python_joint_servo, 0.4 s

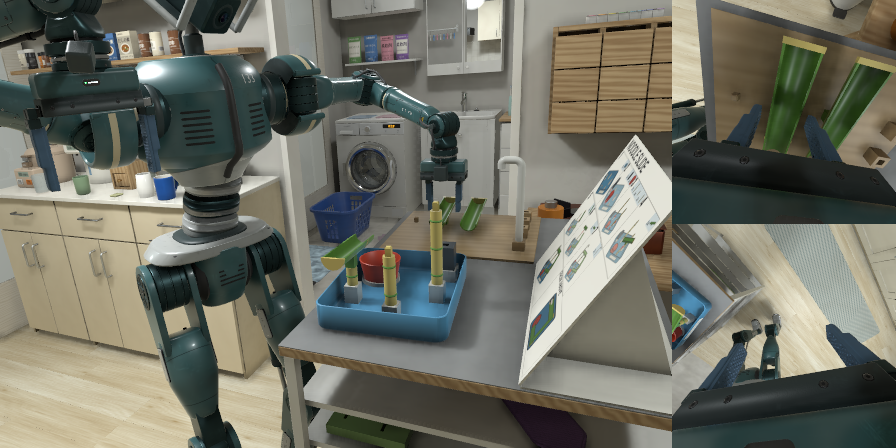R joints 135 66 -111 114 -65 101 -132, 369 -299 319, 0 0 -100, 0 -100 0, 110. L joints 91 111 -110 115 -99 73 -59, 242 520 54, -1 0 -100, 90 44 -1, 60. Torso joints 467. Base. Camera 1027 -459 423, -75 59 -31, 64 77 -8
right.servo_j([2.351, 1.144, -1.932, 1.992, -1.142, 1.769, -2.307])
right.gripper.move(0.110)
left.servo_j([1.591, 1.936, -1.924, 2.003, -1.726, 1.279, -1.021])
left.gripper.move(0.060)
torso.move(0.467)
base.move(0.000, 0.000, 0.000)

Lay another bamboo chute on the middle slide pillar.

right.servo_j([2.350, 1.144, -1.933, 1.993, -1.143, 1.768, -2.307])
left.servo_j([1.578, 1.925, -1.950, 1.993, -1.736, 1.241, -1.015])
